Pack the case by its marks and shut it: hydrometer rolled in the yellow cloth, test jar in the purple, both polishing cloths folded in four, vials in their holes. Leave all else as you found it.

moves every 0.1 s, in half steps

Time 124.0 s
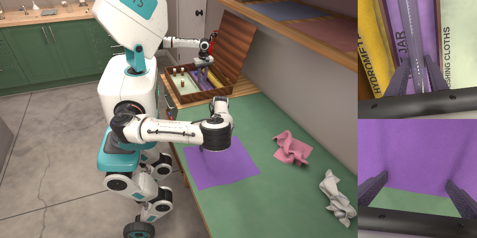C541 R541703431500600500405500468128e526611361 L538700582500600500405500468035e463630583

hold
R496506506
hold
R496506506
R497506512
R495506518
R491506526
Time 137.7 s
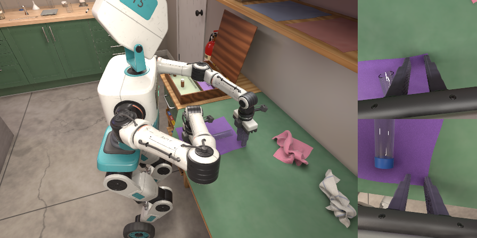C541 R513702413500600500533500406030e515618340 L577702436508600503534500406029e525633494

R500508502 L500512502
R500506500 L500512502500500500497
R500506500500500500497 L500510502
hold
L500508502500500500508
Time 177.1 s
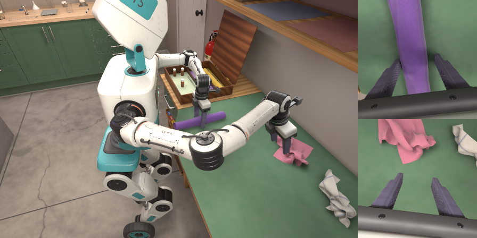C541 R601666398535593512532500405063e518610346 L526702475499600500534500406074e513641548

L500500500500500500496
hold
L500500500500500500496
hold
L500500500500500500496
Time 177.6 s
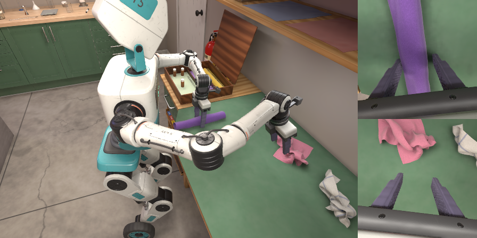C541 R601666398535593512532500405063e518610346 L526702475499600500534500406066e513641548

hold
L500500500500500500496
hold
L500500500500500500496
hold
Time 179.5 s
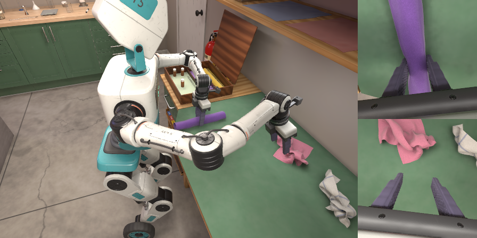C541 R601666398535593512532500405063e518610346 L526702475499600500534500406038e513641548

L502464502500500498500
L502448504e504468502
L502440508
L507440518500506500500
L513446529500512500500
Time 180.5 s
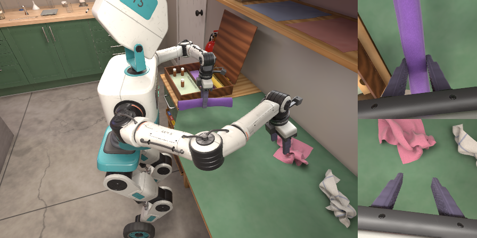C541 R602666398535593512532501405063e518610345 L533680489500600500508500400038e507630558

L525478555500532500500e473478529
Re500502500 L524478553502532500500e471468529
L522480553502534500500e471476529
L521482555500534500500
L519484557500532500500
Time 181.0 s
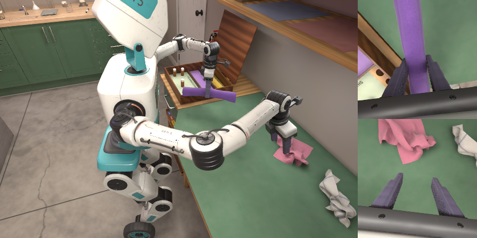C541 R602666398535593512532501405063e518610345 L539674504500600500477500403038e500624566

L515488559502532500500
L513488565502532498500
L507492570502530498500
L501496574500530500500
L500498578500532500500
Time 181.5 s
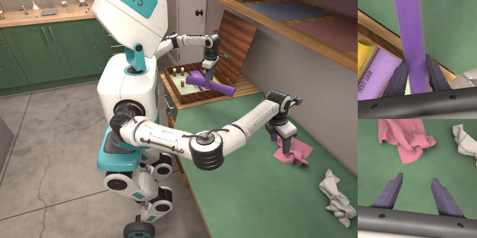C541 R601666398535593512532501405063e518610345 L542672522501600500449500414038e489625573

L498500578502532500500
L496502578502530500500
L496502578502530500500
L498500576502532500500
L498500576500532500500
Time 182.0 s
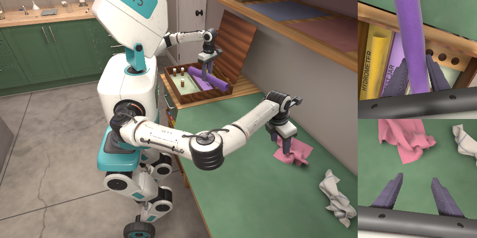C541 R601666398535593512532501405063e518610345 L541672544501600500426501433038e477626579

L498502578500530500500
L496502578502530500500
L495502574502532500500
L497506570502530500500
L495514570502526500500
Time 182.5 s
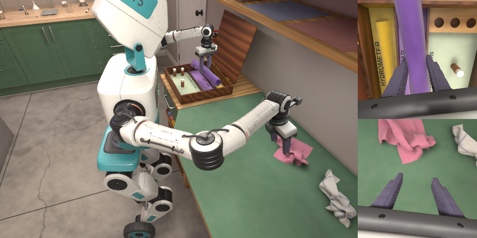C541 R601666398535593512532501405063e518610345 L539673565500600500410500456038e469626582

L491522570500520500500
L491528562500512500500
L492530548502508500500
L493526532
L495518522500502500500
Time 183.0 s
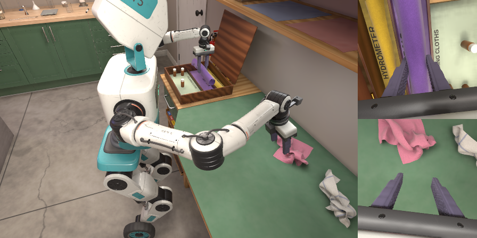C541 R602666398535593512532500405063e518610345 L537680580500600500406500467038e463627583

L497508512
hold
hold
hold
hold
hold
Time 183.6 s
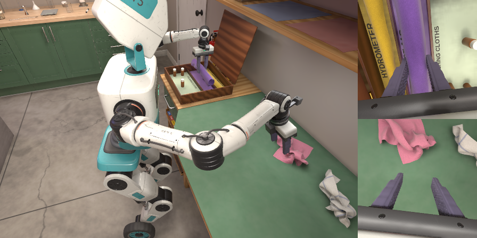C541 R601666398535593512532500405063e518610345 L537681581500600500405500467038e463627583

L502506500e502512500
L504514500500502500500
L506522502
L508526502
L508530502
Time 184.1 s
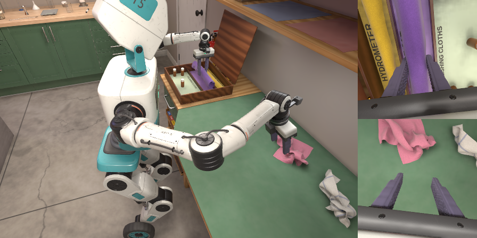C541 R602666398535593512532500405063e518611346 L538687581500600500405500468038e464629583

L506532502
L504532502
L502534502
L500534500
L496530498
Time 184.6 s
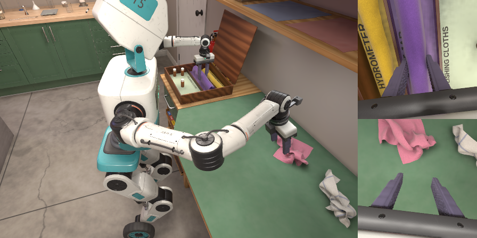C541 R602666398535593512532500405063e518611346 L539696582500600500405500468038e464630583

L492524496
L488520497
L490516496
L494510498
L496506498
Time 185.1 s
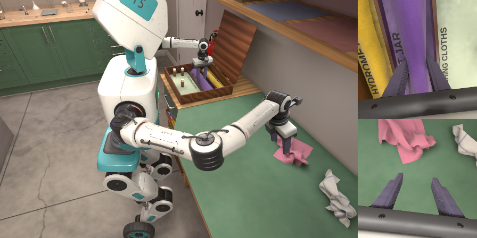C541 R602666398535593512532500405063e518611346 L537700581500600500405500468038e462631583

hold
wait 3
L500502502500500500510
L502502502500500500508
hold
L500502500
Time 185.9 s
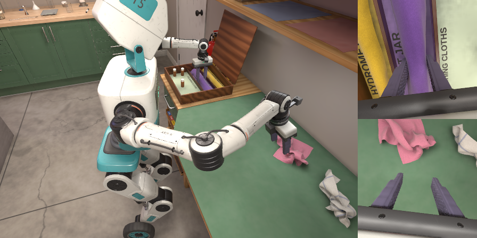C541 R601666398535593512532500405063e518611346 L537701581500600500405500468046e462631583

hold
hold
L500498500500500500511
L502498500
L504498502
hold
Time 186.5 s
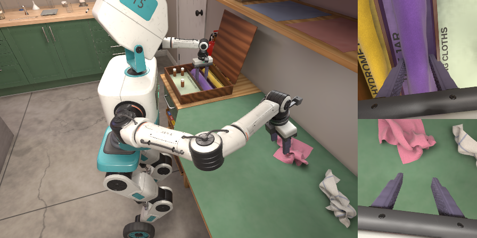C541 R601666398535593512532500405063e518611346 L537701581500600500405500468057e462631583

hold
hold
L500498500
L500488500
L500474500
L500468500
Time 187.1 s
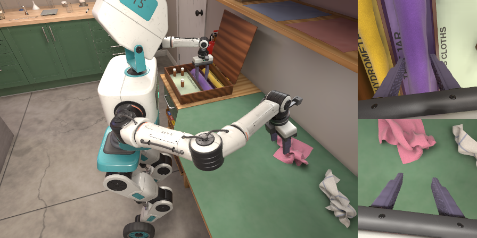C541 R601666398535593512532500405063e518611346 L537698581500600500405500468057e462630583

L500466500
L500468500
L500470500
L500468498
L498468498
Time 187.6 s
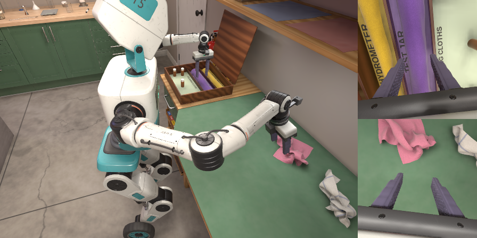C541 R602666398535593512532500405063e518611346 L537689581500600500405500468057e462629583

L492470496
L482472493
L467472487
L457474482500500500496
L445484479
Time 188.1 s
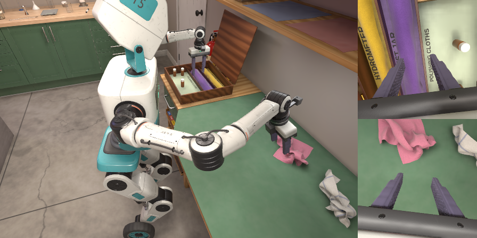C541 R601666398535593512532500405063e518611346 L529681578501600500405501468057e457627584

L435494475
L431500473
L431500473498500502496
L433500473
L435502475498500502496e440494493
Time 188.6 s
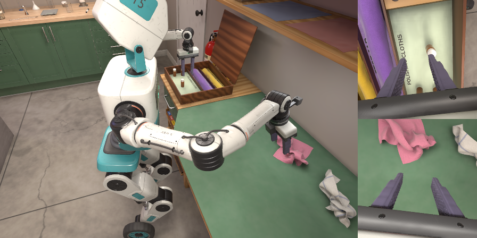C541 R602666398535593512532501405063e518611346 L512680571500600500405501468049e439623584

L447506478e450498492
L463512486500500500496e464496492
L480520493e480496495
L492522496498500502497
L500514500
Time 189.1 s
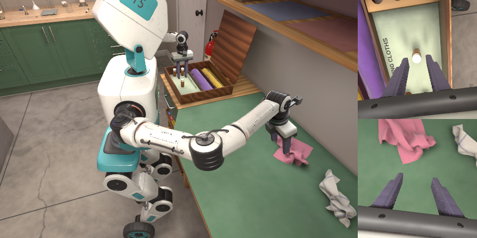C541 R601666398535593512532500405063e518611346 L503684567500600500405500468038e430623582

hold
hold
hold
L502508500
L502516498
L502524498
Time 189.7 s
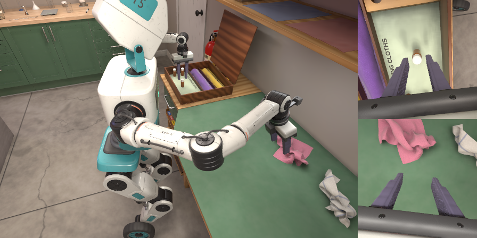C541 R601666398535593512532500405063e518611346 L504686567500600500405500468038e430623582

L502528498502500498500
L502530500
L500530500500500500500
L500524500
L500514500
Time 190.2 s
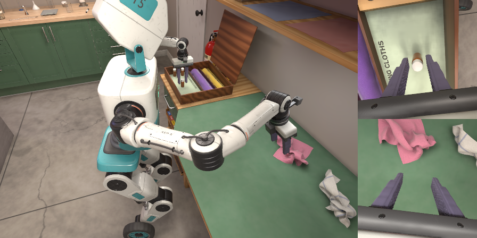C541 R602666398535593512532500405063e518611346 L504694567500600500405500468038e430622582

L500506500
hold
L500500500
hold
L500500500500500500496
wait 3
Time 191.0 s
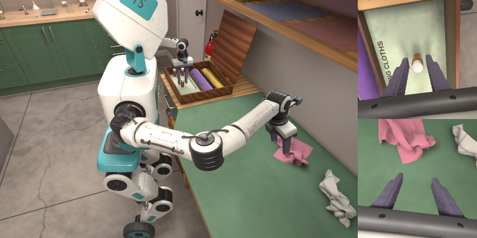C541 R601666398535593512532500405063e518611346 L504695567500600500405500468034e430622582

L500500500500500500496
hold
L500500500500500500496
hold
L500500500500500500496
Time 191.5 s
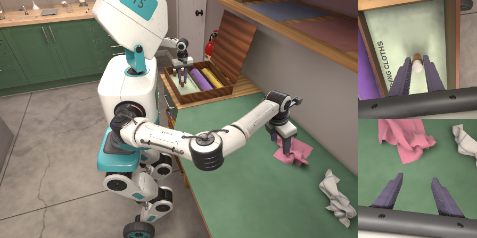C541 R601666398535593512532500405063e518611346 L504695567500600500405500468026e430622582

hold
L500500500500500500496
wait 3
L500482500
L500466498
L505460488
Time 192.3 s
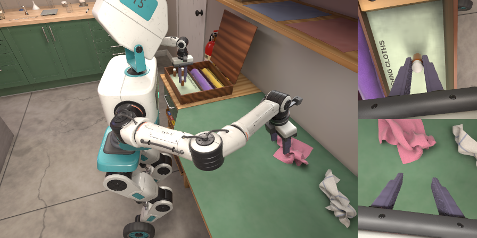C541 R601666398535593512532500405063e518611346 L504691567500600500405500468023e430622582

L513462477
R500500500 L522474457
L531490440
L535500432
L535502430
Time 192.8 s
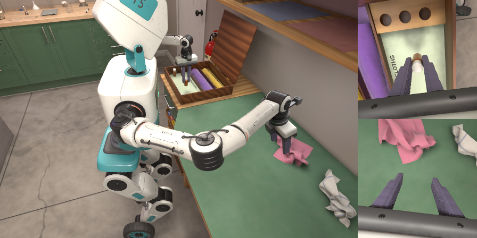C541 R601666398535593512532500405063e518611346 L510686556500600500405500468023e442624584

L535500430
L535500430
L531500440
L524504455
L515512469
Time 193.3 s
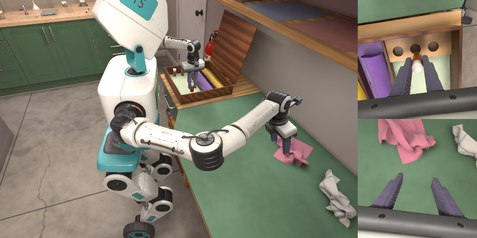C541 R601666398535593512532500405063e518611346 L519686538500600500405500468023e461629584

L509518480
L505512488
hold
hold
hold
L500502502
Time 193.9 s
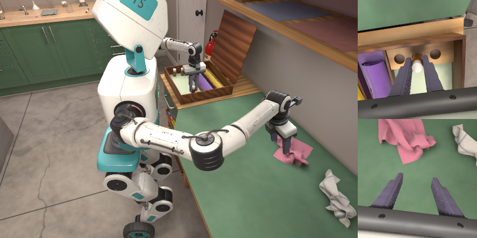C541 R601666398535593512532500405063e518611346 L520689535500600500405500468023e463630583

L500506502
L498510502
L498512502
L500512500
L500510500
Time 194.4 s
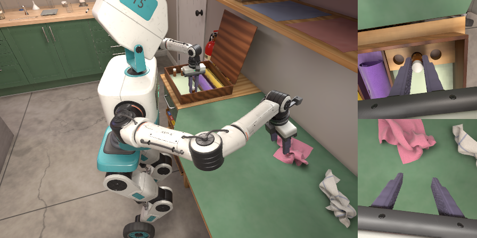C541 R601666398535593512532500405063e518611346 L520691535500600500405500468023e463630583

L500510500
L500512500
L500512500
L500510500
L500508500
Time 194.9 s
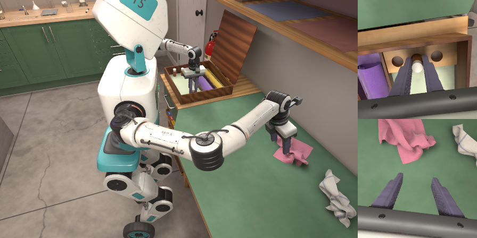C541 R601666398535593512532500405063e518611346 L520694535500600500405500468023e463631583

L500506500
hold
hold
L500500500500500500511
L500502500
hold
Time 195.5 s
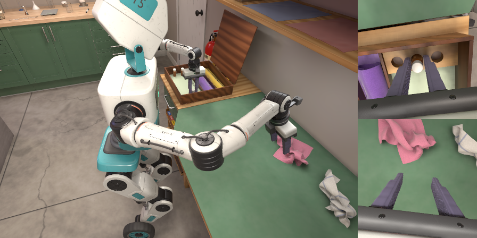C541 R601666398535593512532500405063e518611346 L520695535500600500405500468034e463631583

hold
hold
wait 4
L500486500
L500470500
L500454504
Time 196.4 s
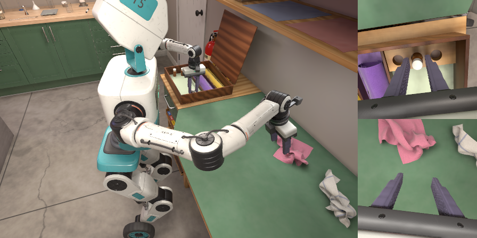C541 R601666398535593512532500405063e518611346 L520691535500600500405500468034e463630583

L498444508
L493456530
L487480561
L482494579
L482498583
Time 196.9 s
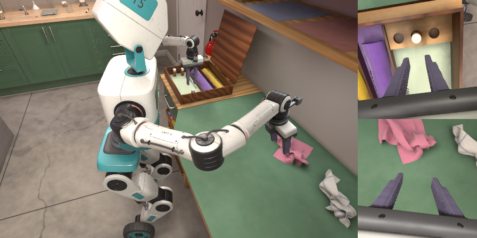C541 R601666398535593512532500405063e518611346 L517683549500600500405500468034e453627584

L482498581500498502500
L482498581500498500503
L482498583e452494498
L480498583e460502498
L482498583e466500496
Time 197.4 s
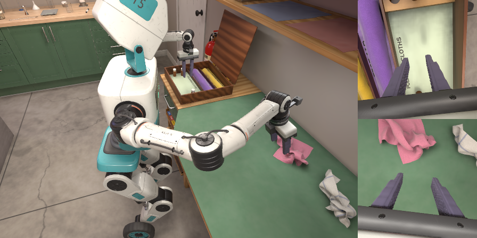C541 R601666398535593512532501405063e518611346 L512682572500600499405500468037e439625584

L482500583
L480500581
L480498581
L482498583
L482498583
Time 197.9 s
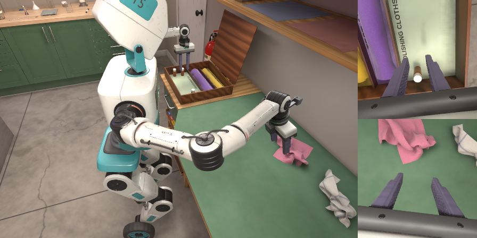C541 R601666398535593512532500405063e518611346 L506682594500600499405500468037e433623583

L483498573
L487500559
L492510538
L497520518
L498516506
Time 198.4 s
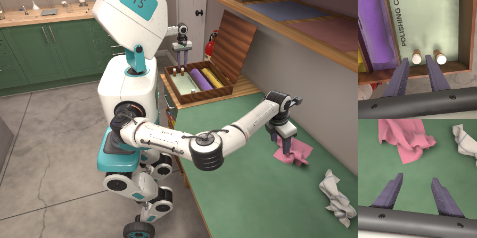C541 R601666398535593512532500405063e518611346 L504685606500600499405500468037e432623583

hold
L500502500
hold
hold
hold
L502506500
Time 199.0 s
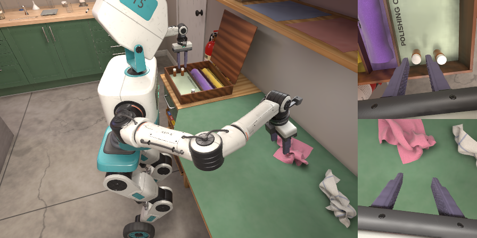C541 R601666398535593512532500405063e518611346 L504685606500600500405500468037e432623583

L504512500
L504520500500502500500
L502526500
L502530500
L502528500
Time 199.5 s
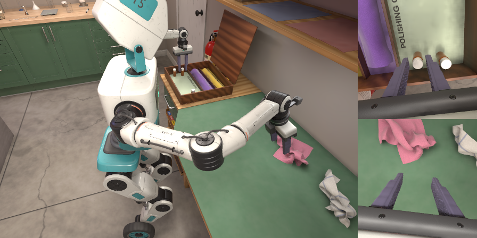C541 R601666398535593512532500405063e518611346 L504692606500600500405500468037e433623583

L500520500
L500512500
L500506500
hold
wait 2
L500500500500500500496
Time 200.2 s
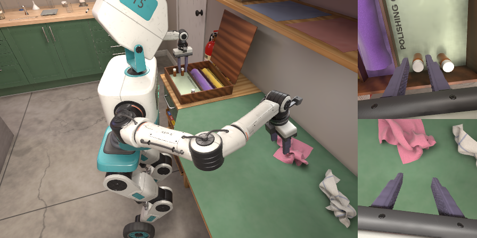C541 R601666398535593512532500405063e518611346 L505694606500600500405500468037e433623583

hold
hold
L500500500500500500496
hold
L500500500500500500496
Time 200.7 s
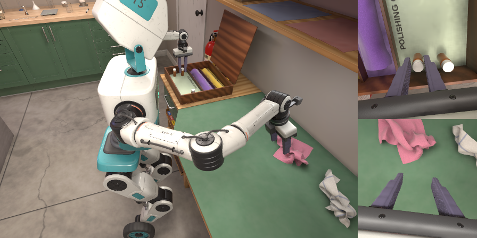C541 R601666398535593512532500405063e518611346 L504694606500600500405500468029e433623583

hold
L500500500500500500496
hold
L500500500500500500496
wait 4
L500484498
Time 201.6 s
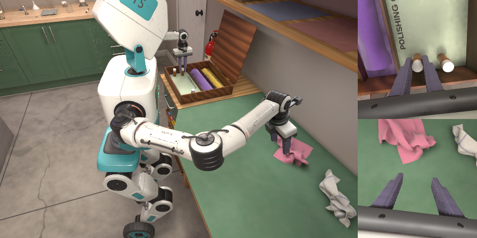C541 R601666398535593512532500405063e518611346 L504694606500600500405500468023e433623583

L502468496
L506460490
L511462479500500502500
L518476461
L523490445
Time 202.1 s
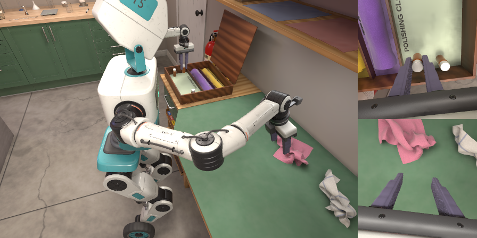C541 R601666398535593512532500405063e518611346 L507686601500600500405500468023e434623583

L527498437500500500500
L527500435
L527500433
L527500433
L527500433
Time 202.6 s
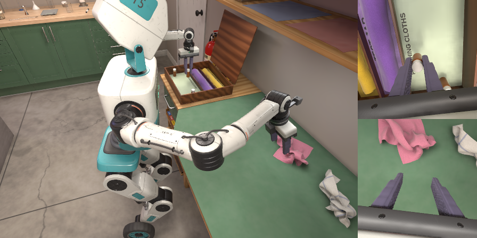C541 R601666398535593512532500405063e518611346 L514685583500600501405500468023e440624584

L527500433
L527500435
L527500435
L527500433
L527502433
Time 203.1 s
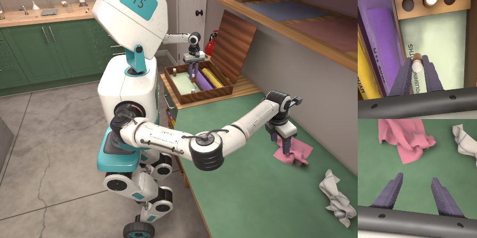C541 R601666398535593512532500405063e518611346 L522685565500600500405500468023e450626585

L527502433
L525500433
L523500433e552506494
L521502435e550502494
L519504445
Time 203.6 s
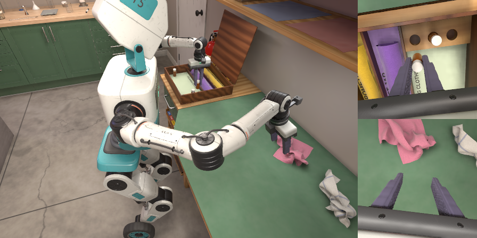C541 R601666398535593512532500405063e518611346 L529686546499600500405500468023e465629583

L514504457
L509510470
L507516480
L504512490
hold
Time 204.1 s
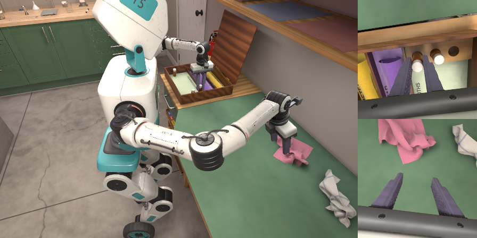C541 R601666398535593512532500405063e518611346 L531688539499600500405499468023e471630581

L500500500
hold
hold
L500504500
L500508502
L500512502
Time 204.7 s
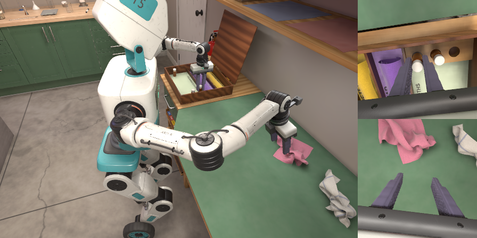C541 R601666398535593512532500405063e518611346 L532689539500600500405500468023e471630581

L500512500
L500510500
L500510500500500498500
L500510500
L500510500
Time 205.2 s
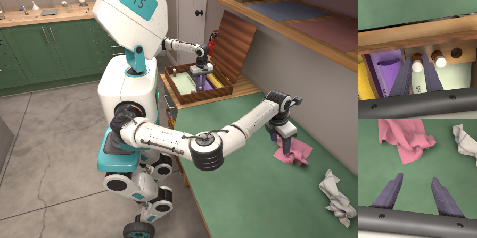C541 R601666398535593512532500405063e518611346 L532692539500600500405500468023e470631582

L500510500
L500510500
L500506500
hold
hold
L500502500500500500511
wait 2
